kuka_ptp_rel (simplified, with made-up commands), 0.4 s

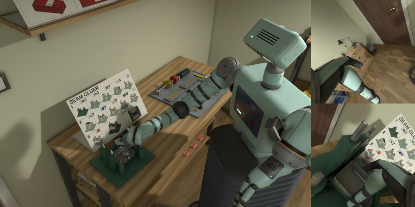R joints 46 12 -27 68 32 -117 121, 583 -180 53, 0 0 -100, 60 -80 0, 81, tips 12 -10 103, 18 89 104, 3 89 105. L joints 116 119 -71 128 137 -115 92, 318 392 475, 0 0 -100, -94 -34 0, 81, tips 13 10 103, 18 -89 104, 3 -90 105. Torso joints 309. Base. Camera 608 659 992, -18 -77 -61, -97 23 0

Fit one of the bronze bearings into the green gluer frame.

R: PTP_REL {A1 2.06, A2 -1.44, A3 6.85, A4 7.59, A5 4.77, A6 -14.32, A7 1.00}
R: GRIP(57.8)
R: SET_thumb({thumb_x 0.0, thumb_y 12.4, thumb_z 0.8})
R: SET_index({index_x -0.1, index_y -20.3, index_z 2.2})
R: SET_middle({middle_x 0.0, middle_y -15.7, middle_z 0.0})
L: PTP_REL {A1 0.05, A2 0.00, A3 0.10, A4 -0.09, A5 0.15, A6 -0.16, A7 0.03}
